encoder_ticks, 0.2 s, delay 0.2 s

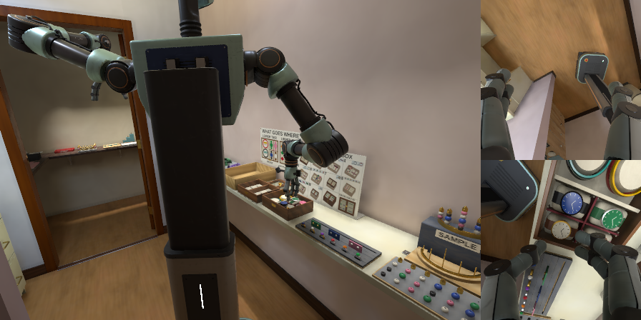R joints -25 32 112 30 -85 48, 284 -360 112, -2 0 -100, 80 -60 -2, 38, tips 0 -28 145, 12 27 146, -12 26 146. L joints 12 115 104 -63 96 -78, 385 488 612, 0 0 -100, 0 -100 0, 126, tips 0 75 145, 12 -74 147, -12 -74 147. Torso joints 935. Base. Camera -713 -155 569, 96 3 -26, 2 -100 -5
1759,2417,3324,2384,1081,2599,38,0,-28,145,12,27,146,-12,26,146,2179,3356,3226,1329,3136,1164,126,0,75,145,12,-74,147,-12,-74,147,935,0,0,2048

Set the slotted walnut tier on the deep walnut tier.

1755,2441,3346,2405,1070,2619,38,0,-29,145,12,27,146,-12,27,146,2179,3356,3226,1329,3136,1164,126,0,75,145,12,-74,147,-12,-74,147,935,0,0,2048
